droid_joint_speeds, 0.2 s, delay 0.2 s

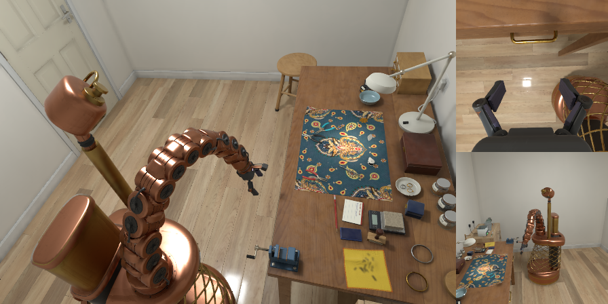R joints -71 13 4 24 -43 14 -83, 367 486 130, 39 0 -92, 0 -100 0, 96. Torso joints 463. Camera 587 -269 1256, -27 61 -74, 96 25 -15

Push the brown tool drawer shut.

done
